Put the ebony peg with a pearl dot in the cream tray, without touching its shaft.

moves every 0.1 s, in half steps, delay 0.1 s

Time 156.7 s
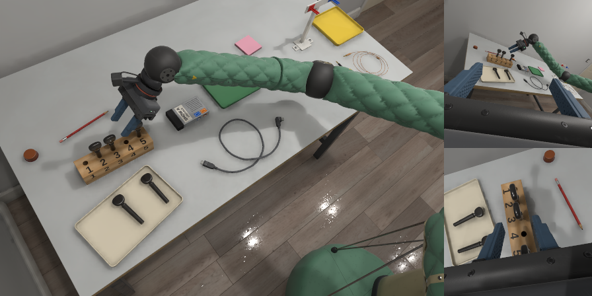C561 R457698367447576462442500581046e604691417 L497650210476507597593472525110e598736153

R482524483
R477532480
R476532483
R481526488
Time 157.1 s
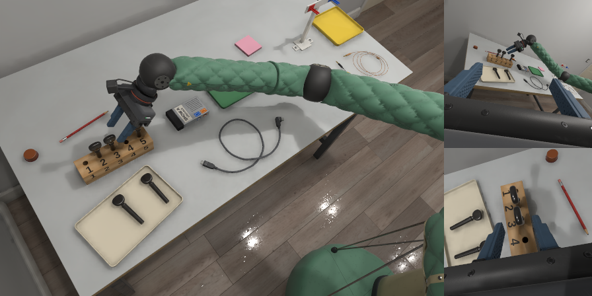C561 R453703364448576462442500581046e601692414 L496651210476507597593472525110e598736153

R488518490
R495508497
hold
hold
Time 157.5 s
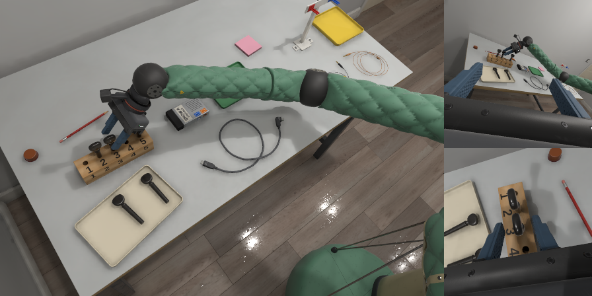C561 R449708362448576462442500581046e599693411 L496650210476507597593472525110e598736153

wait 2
R504496501500500500460
R504496501500500500460
R502496502500500500460
R502496502500500500460
R502496500500500500480
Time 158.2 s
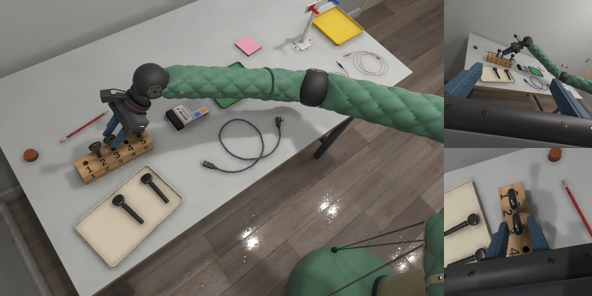C561 R450707362448576462442500581020e599693411 L496650210476507597593472525110e598736153

hold
R502488502
R502472502
R504456501
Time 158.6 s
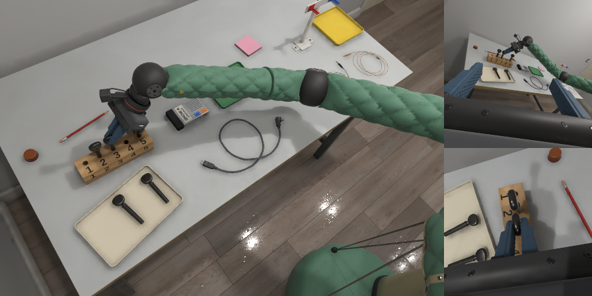C561 R449706362448577462442500581011e599692411 L496650210476507597593472525110e598736153

R504444501
R502440502502498502500
R502446502509494502500
R502446500516488501500
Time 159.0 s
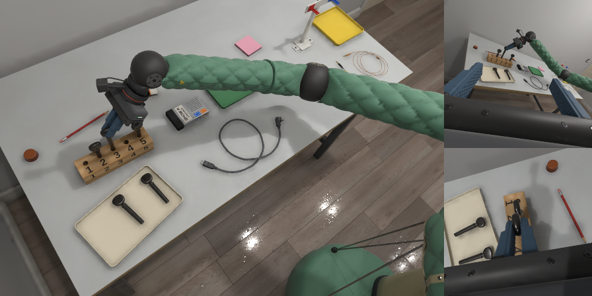C561 R450696362448577463441498581011e597688412 L497650210476507597593472525110e598736153

R503442497523482501500e466454483
R506440490527478500500
R507438484529476500500
R509442474531476502500
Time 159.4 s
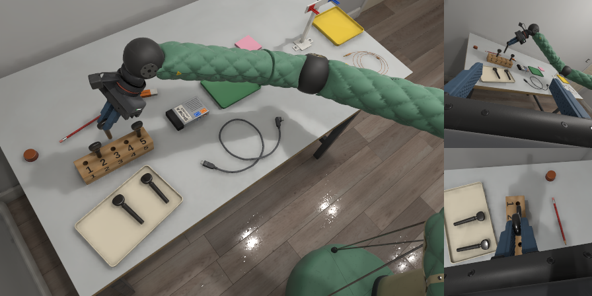C561 R450684360452582470430485570011e593678412 L496650210476507597593472525110e598736153

R512452461531476502500
R514468450529476502500
R514484444529476502500
R514502442529476500500
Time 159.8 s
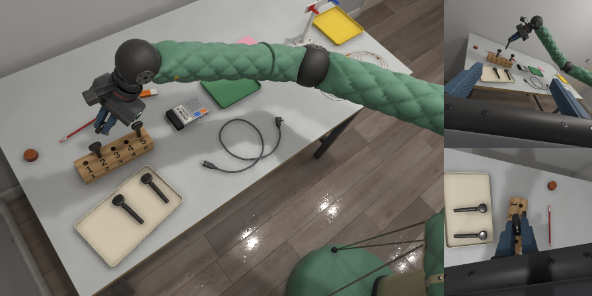C561 R452676351455587481420470551011e588668409 L496650210476507597593472525110e598736153

R514514442529476500500
R513520444529476502500
R513526448531476502500
R513530448531476502500
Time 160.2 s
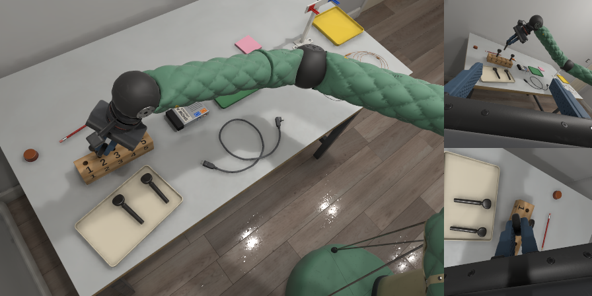C561 R454680338457590493413460528011e584664405 L496650210476507597593472525110e598736153

R514532450529476502500e480504463
R512536452529476502500
R511538455529478502500
R512536452529476502500
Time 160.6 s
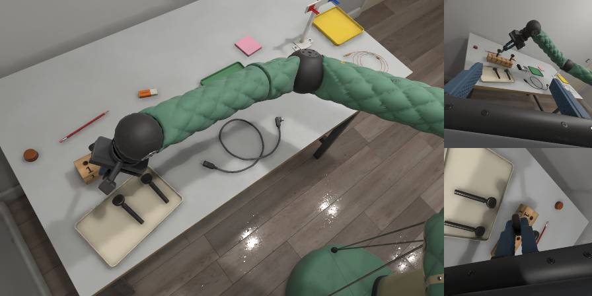C561 R456688328456590505410456503011e581663400 L496650210476507597593472525110e598736153

R513538456529476500500
R512540459529476500500
R509542457531476502500
R510542459529476502500
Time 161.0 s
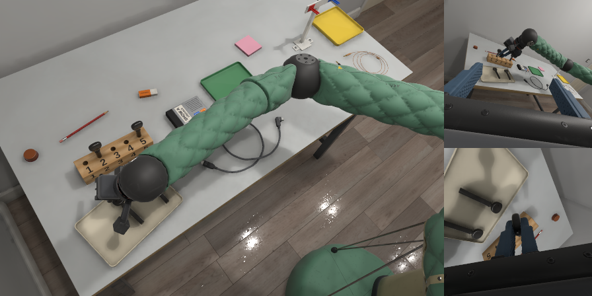C561 R458697318453587517413457477011e578662394 L497650210476507597593472525110e598736153

R512542459529476502500
R510542461529478502500
R510544461529476502500
R510544463529476502500
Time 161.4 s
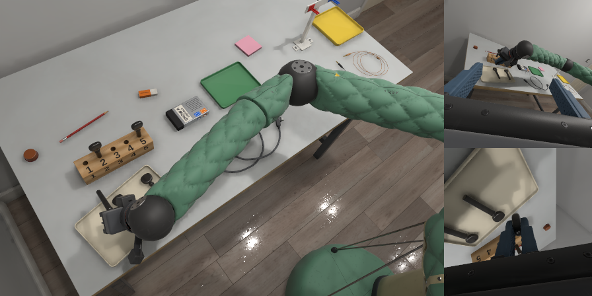C561 R460707309448581527419464453011e575662388 L496650210476507597593472525110e598736153

R510544469527478500500e487516458
R509538474523482501500
R508532478519486502500
R505524485515488501500
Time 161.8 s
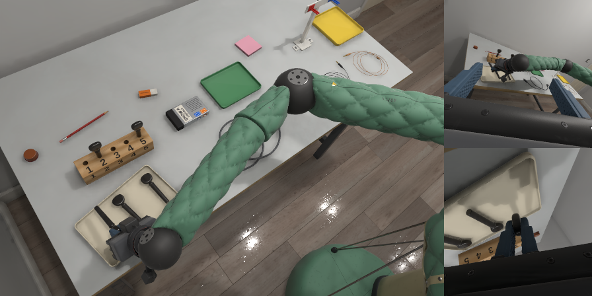C561 R461717302443575534428474435011e573663382 L496650210476507597593472525110e598736153

R504518489510490500500
R505510493508494500500
hold
hold
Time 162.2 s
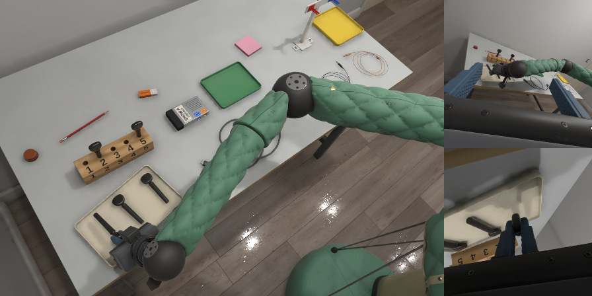C561 R461721300440572536432479429011e572663379 L496650210476507597593472525110e598736153

hold
R502508502
R502520502
R502526502500498500500
R501520504
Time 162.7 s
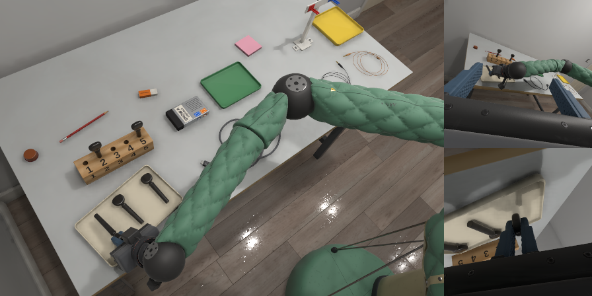C561 R461723300441572536432480429011e572664379 L497650210476507597593472525110e598736153

R503514503
R502510502
hold
hold
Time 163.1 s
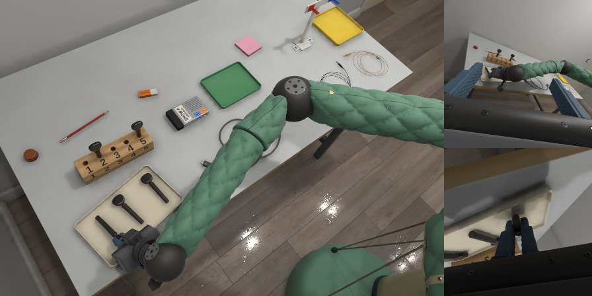C561 R461728300440572536433480429011e572666378 L496650210476507597593472525110e598736153

hold
R502498502498500500531
hold
hold
hold
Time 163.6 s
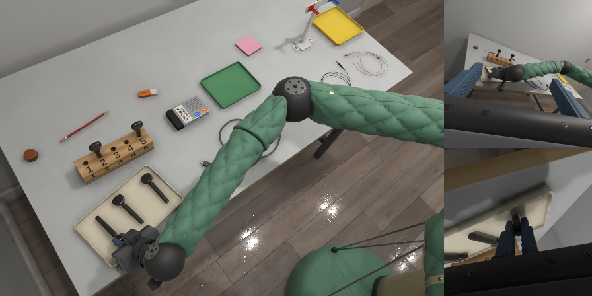C561 R461728300440572535433479429017e572666379 L496650210476507597593472525110e598736153

hold
hold
R507494503
R510492508
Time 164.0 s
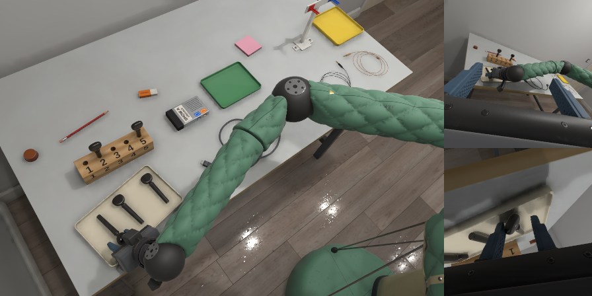C561 R461728300440572535433479429042e572666379 L496650210476507597593472525110e598736153

R513484512
R514472509
R515458505
R516444499
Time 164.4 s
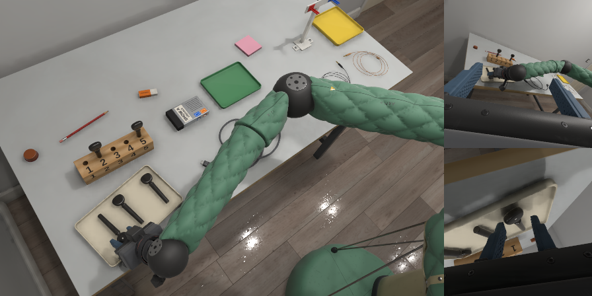C561 R463725301440572535433479429042e573665382 L496650210476507597593472525110e598736153

R519434492e496480499
R524428489e495482497
R526426488
R524432487
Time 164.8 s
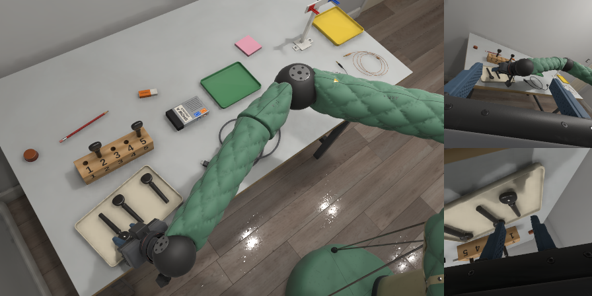C561 R467713300440572535433479429042e573659384 L496651210476507597593472525110e598736153

R524442487
R520452490
R515464495
hold
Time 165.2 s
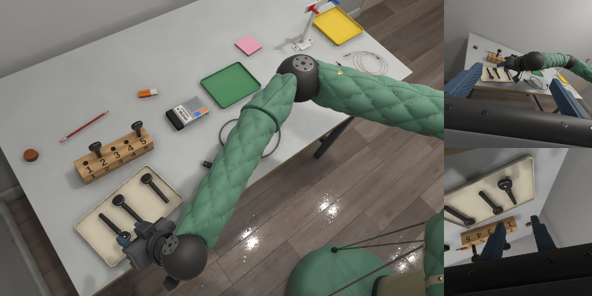C561 R471700297440572535433479429042e572653385 L497650210476507597593472525110e598736153

hold
hold
hold
hold
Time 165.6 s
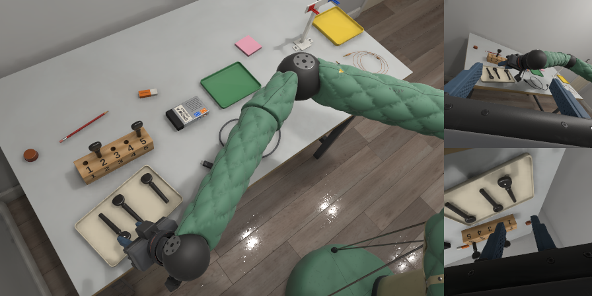C561 R472699297440572535433479429042e572652385 L496650210476507597593472525110e598736153

hold
hold
hold
hold
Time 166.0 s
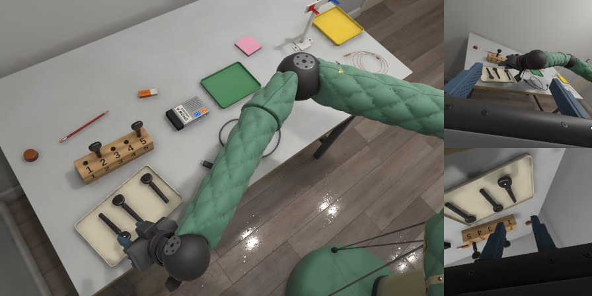C561 R472699297440572535433479429042e572652385 L497650210476507597593472525110e598736153

hold
hold
hold
hold
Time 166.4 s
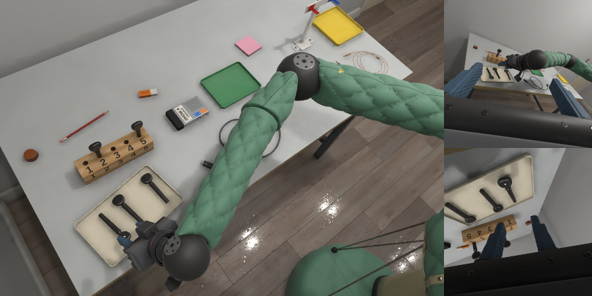C561 R472699297440572535433479429042e572652385 L496650210476507597593472525110e598736153

done
